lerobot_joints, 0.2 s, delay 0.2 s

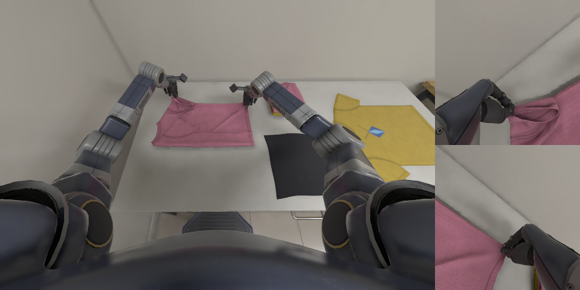R joints 27 63 -74 65 36 -62 40, 665 -151 854, 0 -1 -100, 100 0 0, 0, tips 14 53 122, 22 50 126, 1 50 126, -13 47 122, -28 49 109. L joints 28 61 -58 59 34 -61 22, 700 218 885, 5 1 -100, -100 0 -5, 0, tips 15 -41 125, 21 -47 125, 8 -50 127, -12 -47 121, -27 -49 109. Torso joints 563. Base. Head 0 60. Camera 101 0 1407, 50 0 -87, 0 -100 0
{"right_j1.pos": 26.6, "right_j2.pos": 63.4, "right_j3.pos": -74.4, "right_j4.pos": 64.8, "right_j5.pos": 36.4, "right_j6.pos": -61.5, "right_j7.pos": 39.7, "right_grip.pos": 0, "right_thumb_x.pos": 13.9, "right_thumb_y.pos": 53.4, "right_thumb_z.pos": 121.7, "right_index_x.pos": 21.8, "right_index_y.pos": 50.4, "right_index_z.pos": 125.5, "right_middle_x.pos": 1.4, "right_middle_y.pos": 50.1, "right_middle_z.pos": 125.9, "right_ring_x.pos": -12.6, "right_ring_y.pos": 47.0, "right_ring_z.pos": 121.6, "right_little_x.pos": -27.8, "right_little_y.pos": 49.2, "right_little_z.pos": 109.3, "left_j1.pos": 27.7, "left_j2.pos": 61.0, "left_j3.pos": -57.9, "left_j4.pos": 59.2, "left_j5.pos": 33.7, "left_j6.pos": -61.0, "left_j7.pos": 22.5, "left_grip.pos": 0, "left_thumb_x.pos": 15.4, "left_thumb_y.pos": -40.7, "left_thumb_z.pos": 124.8, "left_index_x.pos": 21.4, "left_index_y.pos": -47.2, "left_index_z.pos": 124.7, "left_middle_x.pos": 8.4, "left_middle_y.pos": -50.3, "left_middle_z.pos": 126.9, "left_ring_x.pos": -12.5, "left_ring_y.pos": -47.1, "left_ring_z.pos": 121.4, "left_little_x.pos": -27.1, "left_little_y.pos": -49.2, "left_little_z.pos": 108.7, "t1.pos": 563.1, "forward.pos": 0.0, "left.pos": 0.0, "turn_left.pos": 0.0, "pan.pos": -0.1, "tilt.pos": 60.1}

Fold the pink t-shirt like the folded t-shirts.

{"right_j1.pos": 30.6, "right_j2.pos": 62.7, "right_j3.pos": -76.3, "right_j4.pos": 73.5, "right_j5.pos": 34.1, "right_j6.pos": -64.6, "right_j7.pos": 43.4, "right_grip.pos": 0, "right_thumb_x.pos": 19.8, "right_thumb_y.pos": 79.1, "right_thumb_z.pos": 106.2, "right_index_x.pos": 18.4, "right_index_y.pos": 30.9, "right_index_z.pos": 116.1, "right_middle_x.pos": 4.6, "right_middle_y.pos": 39.6, "right_middle_z.pos": 120.1, "right_ring_x.pos": -12.6, "right_ring_y.pos": 47.0, "right_ring_z.pos": 121.6, "right_little_x.pos": -27.8, "right_little_y.pos": 49.1, "right_little_z.pos": 109.3, "left_j1.pos": 32.9, "left_j2.pos": 60.4, "left_j3.pos": -59.8, "left_j4.pos": 70.4, "left_j5.pos": 34.7, "left_j6.pos": -69.1, "left_j7.pos": 25.3, "left_grip.pos": 0, "left_thumb_x.pos": 20.1, "left_thumb_y.pos": -76.4, "left_thumb_z.pos": 105.5, "left_index_x.pos": 18.5, "left_index_y.pos": -29.3, "left_index_z.pos": 116.0, "left_middle_x.pos": 4.6, "left_middle_y.pos": -37.1, "left_middle_z.pos": 119.7, "left_ring_x.pos": -12.5, "left_ring_y.pos": -46.9, "left_ring_z.pos": 121.2, "left_little_x.pos": -27.5, "left_little_y.pos": -49.6, "left_little_z.pos": 109.2, "t1.pos": 562.8, "forward.pos": 0.0, "left.pos": 0.0, "turn_left.pos": 0.0, "pan.pos": 0.0, "tilt.pos": 59.9}
